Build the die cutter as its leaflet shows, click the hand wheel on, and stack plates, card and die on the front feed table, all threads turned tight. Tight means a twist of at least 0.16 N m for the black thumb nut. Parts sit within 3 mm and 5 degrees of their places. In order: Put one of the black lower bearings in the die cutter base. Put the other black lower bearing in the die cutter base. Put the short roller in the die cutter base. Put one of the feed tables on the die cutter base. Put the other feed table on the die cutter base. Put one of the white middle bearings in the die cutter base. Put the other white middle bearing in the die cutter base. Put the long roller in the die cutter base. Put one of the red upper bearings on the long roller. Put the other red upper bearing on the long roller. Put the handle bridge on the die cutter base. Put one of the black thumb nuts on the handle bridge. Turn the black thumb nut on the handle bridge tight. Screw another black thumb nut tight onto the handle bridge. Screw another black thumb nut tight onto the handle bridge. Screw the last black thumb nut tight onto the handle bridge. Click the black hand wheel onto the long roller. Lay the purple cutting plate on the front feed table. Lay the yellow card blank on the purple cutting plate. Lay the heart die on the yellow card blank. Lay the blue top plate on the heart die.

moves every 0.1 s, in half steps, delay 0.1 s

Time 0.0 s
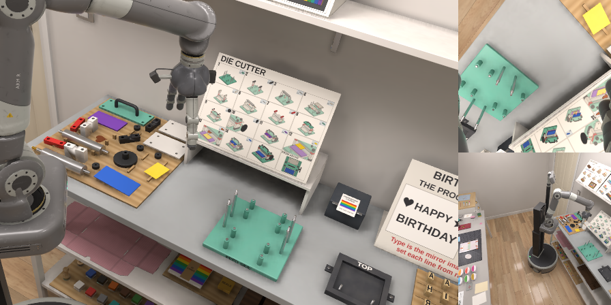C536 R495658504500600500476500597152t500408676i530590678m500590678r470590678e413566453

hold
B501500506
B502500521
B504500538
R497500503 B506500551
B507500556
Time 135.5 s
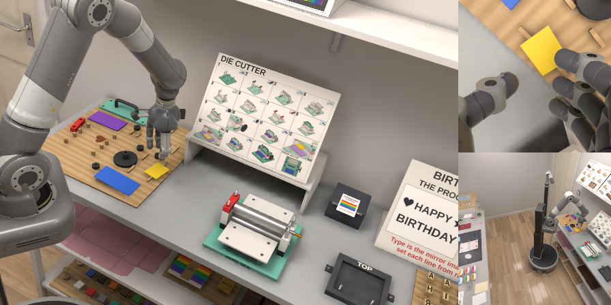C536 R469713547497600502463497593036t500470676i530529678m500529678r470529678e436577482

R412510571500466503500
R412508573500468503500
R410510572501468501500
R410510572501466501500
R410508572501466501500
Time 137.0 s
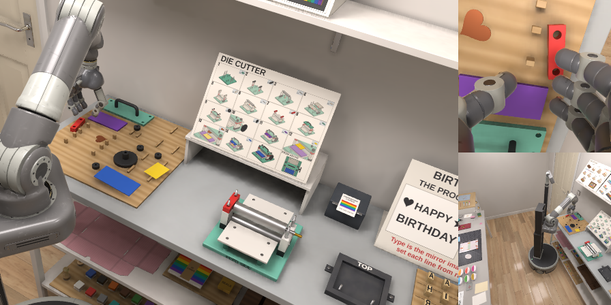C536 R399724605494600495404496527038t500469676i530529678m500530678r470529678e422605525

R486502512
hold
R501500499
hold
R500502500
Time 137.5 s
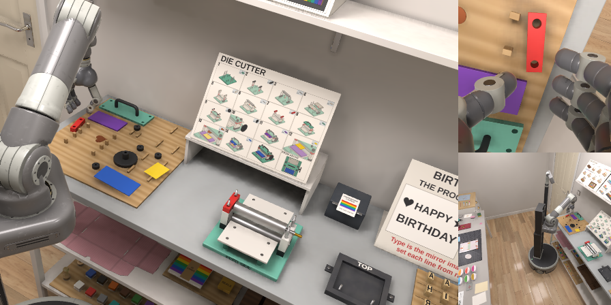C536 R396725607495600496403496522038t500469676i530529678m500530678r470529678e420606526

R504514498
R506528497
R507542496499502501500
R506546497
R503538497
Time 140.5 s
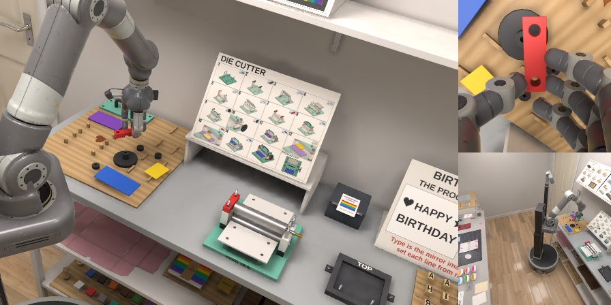C536 R459710557494600504485495599016t500480675i530518678m500520679r470509676e433578486

R586492432499544499500
R584492434499544499500
R584492434500544500500e504494479
R587492434500546500500
R586490432499546499500
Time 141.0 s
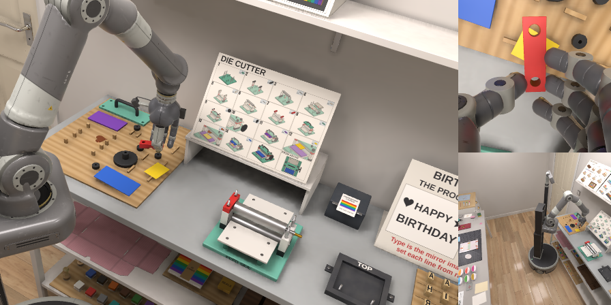C536 R481708540496600506525495597016t500480675i530518678m500520679r470509676e435575478

R586490432497544500500
R586492432500544500500
R587492434500544500500
R587492434499544499500
R586492432499546499500
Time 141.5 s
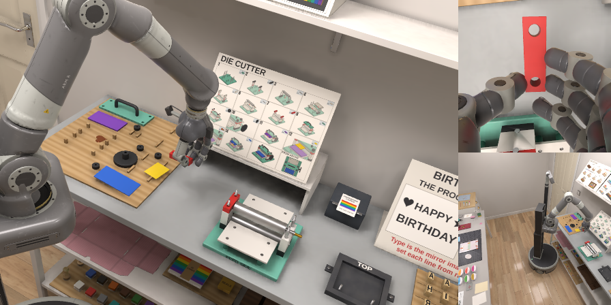C536 R505706520498600507563496577016t500480675i530518678m500520679r470509676e440576473

R586492432500546500500
R586492432500544500500
R584492434499544499500
R586492435499544499500t500510497m500487495
R584492434500546500500
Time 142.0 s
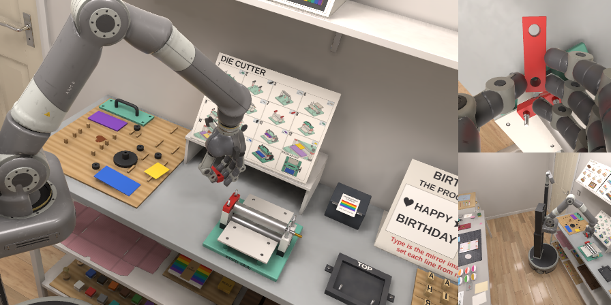C536 R529703501501600507590496543016t500480675i530518678m500520679r470509676e449580471

R584492434501546499500
R587492434500544497500
R586490432499544499500
R584492434500544500500
R586494432501546499500
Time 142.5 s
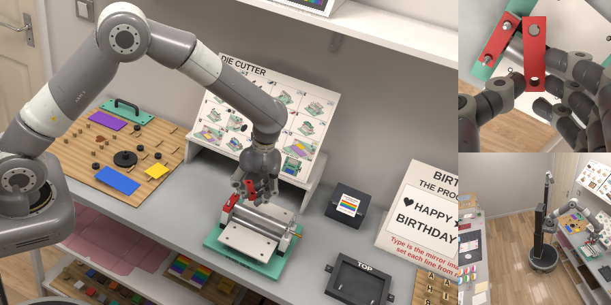C536 R552701482504600506600496500017t500479675i530518678m500519679r470509676e462588470

R584494434500548497500
R582498440499550499500
R575506444499548499500
R551518460500534497500
R528522477500520497500
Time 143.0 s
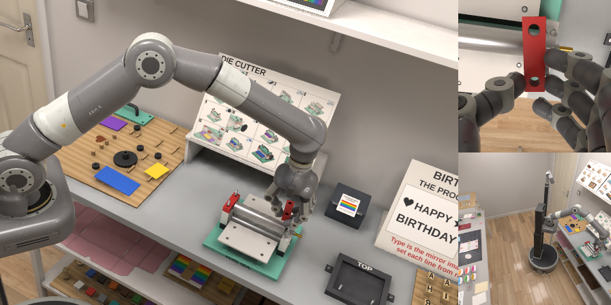C536 R573702466506600503591496458017t500479675i530518678m500519679r470509676e475600468

R510512493
hold
hold
hold
R500500500
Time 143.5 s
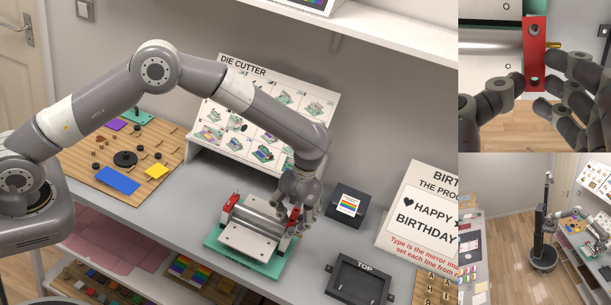C536 R574704465507600503589495455017t500479675i530518678m500519679r470509676e476602468

R500500500501502499500
R497504497507506493500
R496506496511510488500
R497506497508508491500
R499510499
R500512500
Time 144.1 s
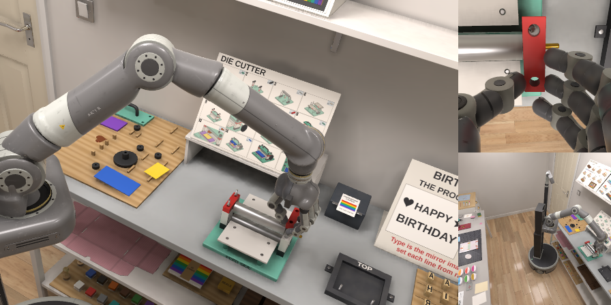C536 R574706465513599508586493449017t500479675i530518678m500519679r470509676e474598466

R500510500
R499508499
R500508500
R500510500500500497500
R499510501498500496500
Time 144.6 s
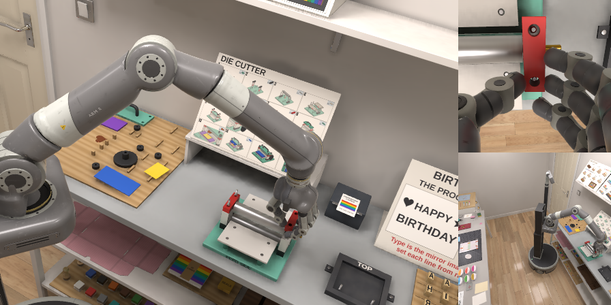C536 R574708465513599508586492449017t500479675i530518678m500519679r470509676e475599466

R499510501497500494500
R497510500497500494500
R499510499
R501512499
R501510501
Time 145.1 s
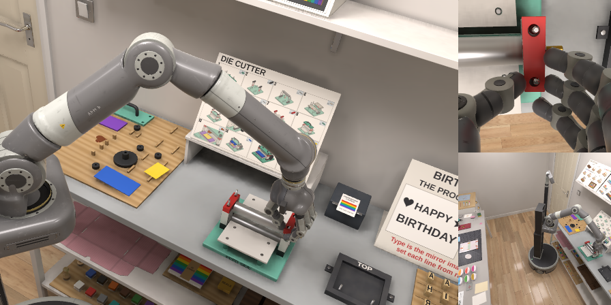C536 R573712465517598506585488449017t500479675i530517678m500519679r470509676e474599468

R501508501
R501510499502500504500
R501510499504500507500
R501512499503500506500
R501510499
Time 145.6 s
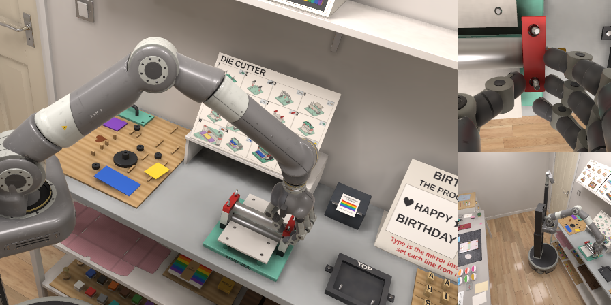C536 R574714465514599508586492449017t500479675i530517678m500519679r470509676e477601467

R500510500
R500510500
hold
R500502500
hold
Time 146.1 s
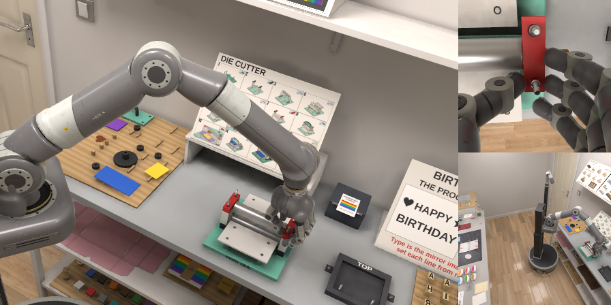C536 R574716465513599508586493449017t500479675i530517678m500519679r470509676e477602467

Rm500487495
Rt500508497i500494498m500490496
Rt500503499i500498499m500497499
Rt500499500i500501500m500501500r500501500
Rt500498500i500502500m500502500r500503500
Rt500497500i500503500m500503500r500504500
Rt500496500i500504500m500504500r500505500
